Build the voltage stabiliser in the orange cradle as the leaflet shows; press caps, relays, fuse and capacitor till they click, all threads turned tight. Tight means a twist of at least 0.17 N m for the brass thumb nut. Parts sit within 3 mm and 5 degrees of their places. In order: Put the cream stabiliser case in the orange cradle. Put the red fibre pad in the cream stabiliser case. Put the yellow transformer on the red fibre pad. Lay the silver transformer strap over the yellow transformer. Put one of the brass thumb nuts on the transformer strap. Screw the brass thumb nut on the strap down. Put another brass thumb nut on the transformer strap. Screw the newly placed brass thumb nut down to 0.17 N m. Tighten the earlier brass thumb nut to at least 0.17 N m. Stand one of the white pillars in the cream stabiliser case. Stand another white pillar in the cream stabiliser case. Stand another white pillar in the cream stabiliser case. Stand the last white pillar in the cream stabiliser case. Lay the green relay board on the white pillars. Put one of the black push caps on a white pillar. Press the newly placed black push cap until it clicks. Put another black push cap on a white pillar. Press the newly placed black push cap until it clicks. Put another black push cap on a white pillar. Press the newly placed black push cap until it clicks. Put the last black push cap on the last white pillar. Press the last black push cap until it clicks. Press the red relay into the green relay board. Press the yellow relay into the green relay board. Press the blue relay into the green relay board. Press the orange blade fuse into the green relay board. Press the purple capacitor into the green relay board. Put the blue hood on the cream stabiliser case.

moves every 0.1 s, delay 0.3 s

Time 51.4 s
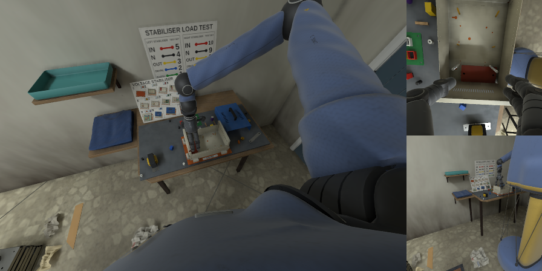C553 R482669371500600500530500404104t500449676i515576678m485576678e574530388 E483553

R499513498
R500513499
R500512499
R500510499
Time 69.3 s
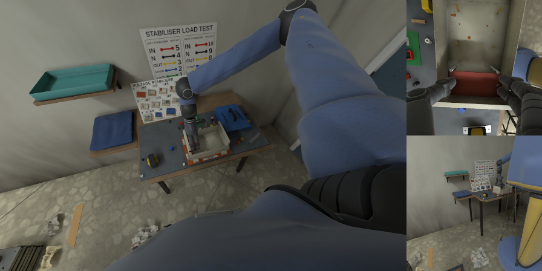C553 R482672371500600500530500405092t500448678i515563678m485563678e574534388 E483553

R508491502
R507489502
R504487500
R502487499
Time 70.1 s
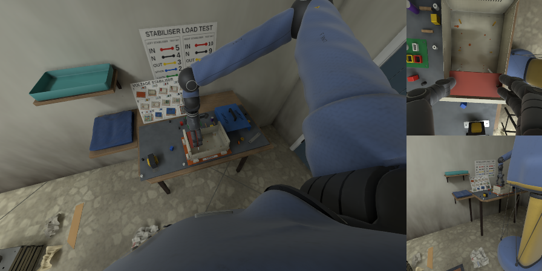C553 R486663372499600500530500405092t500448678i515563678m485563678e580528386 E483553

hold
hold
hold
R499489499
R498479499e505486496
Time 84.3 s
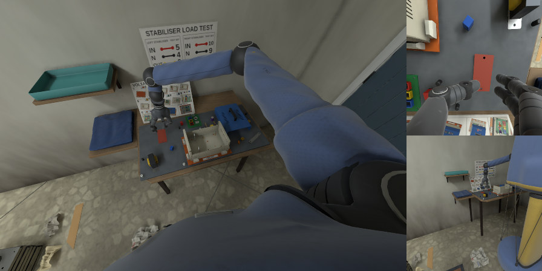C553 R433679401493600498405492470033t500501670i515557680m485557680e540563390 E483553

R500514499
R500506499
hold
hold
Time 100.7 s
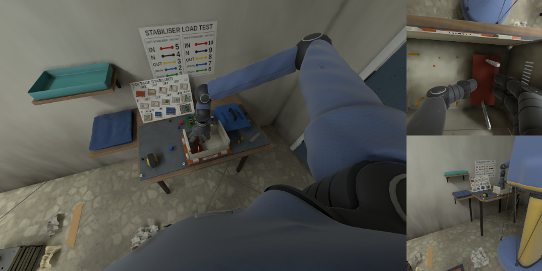C553 R494686375493600498405492470035t500495673i515553679m485553679e597555384 E483553

R499499498
hold
R499498498500500500500t500503499i500509500m500509500
Rt500504500i500512499m500512499
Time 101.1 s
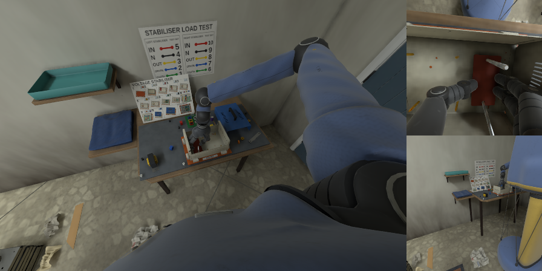C553 R494689375492600498405492470035t500496672i515553679m485553679e596557384 E483553

Rt500504501i500512499m500512499
Ri500506500m500506500
Rt500503500i500500501m500500501
R498499499t500503498i500497501m500497501
Rt500502496
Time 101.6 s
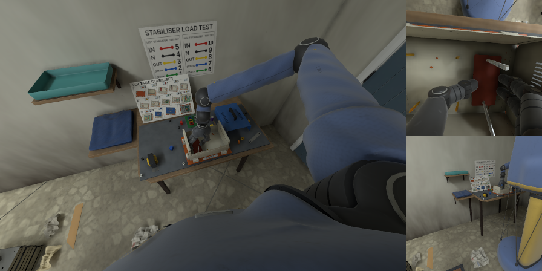C553 R494689375492600498405492471044t500497673i515563679m485563679e596557384 E483553

hold
hold
R499498498i500499500m500499500
hold
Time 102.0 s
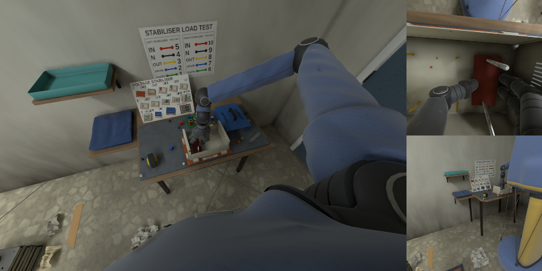C553 R494689375493600498405492470043t500497673i515563679m485563680e596557384 E483553

hold
hold
Rt500503498
Rt500503497
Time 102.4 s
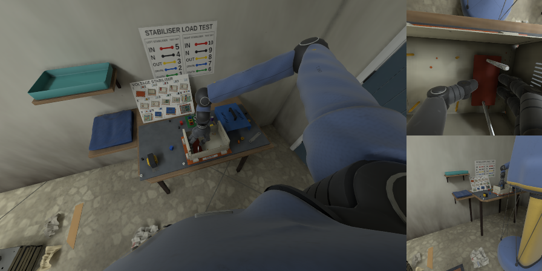C553 R494689375492600498405492470043t500496672i515562679m485562680e596557384 E483553

Rt500502497
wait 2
Rt500503498
Rt500502497
hold
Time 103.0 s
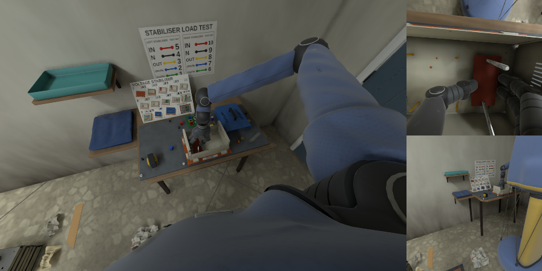C553 R494689375492600498405492470044t500496670i515562679m485562680e596557384 E483553

Rt500502497
hold
Rt500502497
hold
Rt500502497
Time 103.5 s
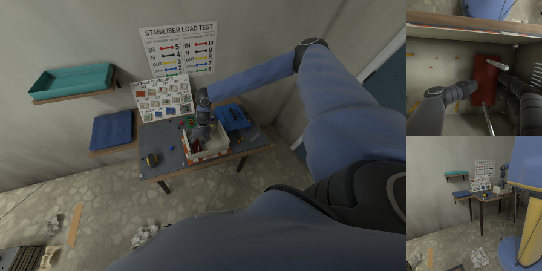C553 R494689375492600498405492470044t500495669i515562679m485562680e596557384 E483553

Rt500502497
hold
Rt500502498
Ri500500499m500500499
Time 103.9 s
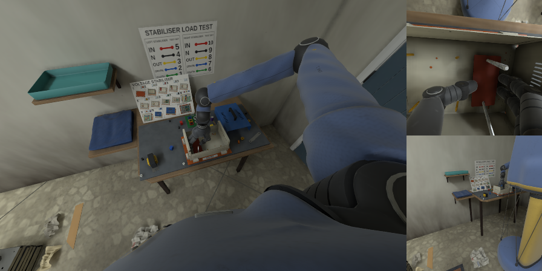C553 R494689375492600498405492470044t500495667i515562679m485562680e596557384 E483553

Rt500500499
R501492499
R502482500m500501499
R501468500
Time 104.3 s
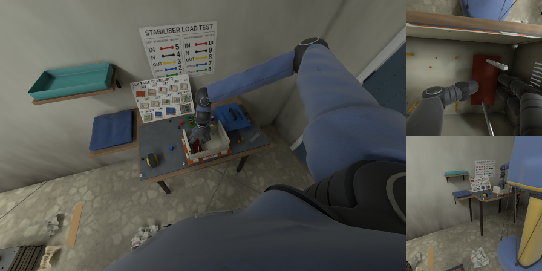C553 R494689375492600498405492470042t500497665i515562679m485562679e596557384 E483553

R500456499
R500451499e506468497
R500452499
R499459499
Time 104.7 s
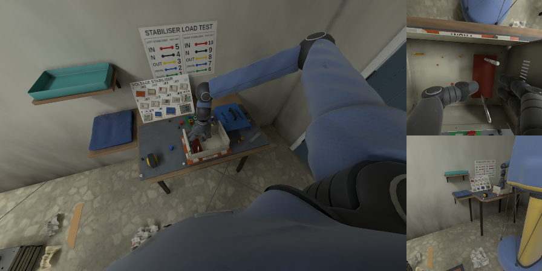C553 R495680375492600498405492470042t500497664i515562679m485562678e599554383 E483553

R499468499
R496475498
R491477496
R481483492500499499500e484488505
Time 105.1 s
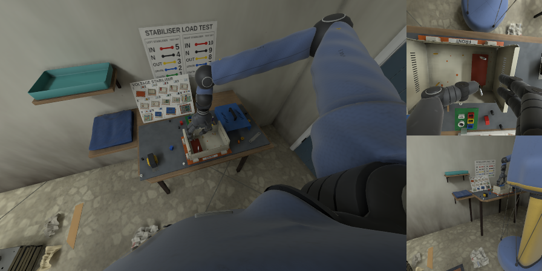C553 R495662375492600499405492470042t500497664i515562679m485562678e602541382 E483553

R471491487500498500500e473493509
R461496483499497500500e465499512
R453498480499497501500e455502512
R449500478500497501500
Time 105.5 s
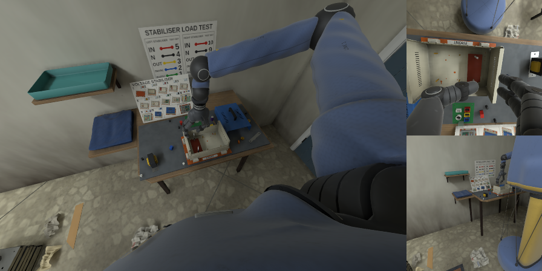C553 R489653373492600498405492470042t500497664i515562679m485562678e598535382 E483553

R449498478500497501500
R450498478500497501500e450503508
R449499478500497501500e448504506
R448499478500497501500e448503504
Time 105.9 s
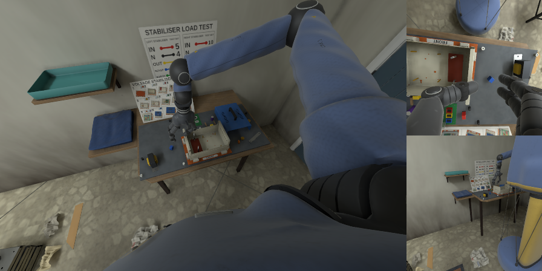C553 R470653365491600497407491465042t500497664i515562679m485562678e579535388 E483553

R449502478499497501500e451506502
R452507479499497502500e454511500
R457514481500497502500e459516499
R465523484e466521499
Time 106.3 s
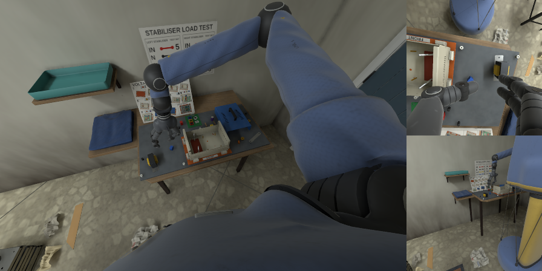C553 R448654356491600496408490462042t500497664i515562679m485563678e556536390 E483553

R473531487500498501500e473528499
R482535492e483529500
R490535495e489526500
R495529497
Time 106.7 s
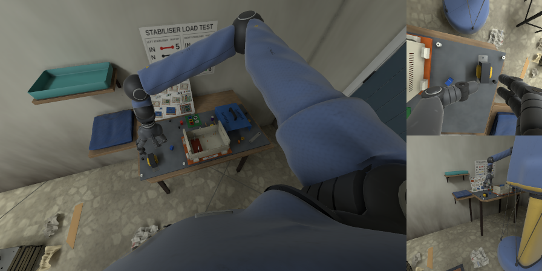C553 R432661349490599495410489458043t500497664i515562679m485563678e536541390 E483553

R499520498
R500510499
hold
hold
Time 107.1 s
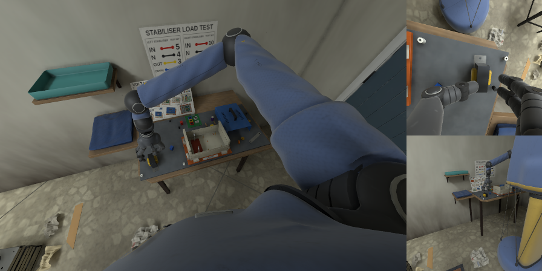C553 R428676347490599494410488458043t500497664i515562679m485563678e529552389 E483553

hold
Rt500494506i500509500m500507500
Ri500509499
Rt500493506i500508499m500507500
Rt500494505i500506500m500506500
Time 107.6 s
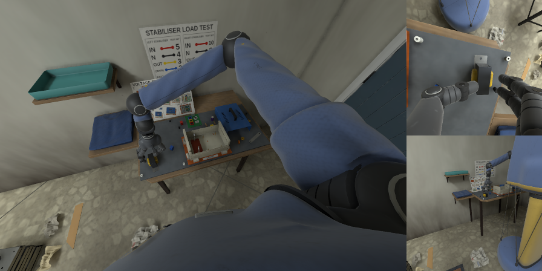C553 R428677348489599495410488458043t500497664i515562679m485563678e529554389 E483553

Rt500494505m500505500
Rt500494504i500503500m500504500
Rt500495504
hold
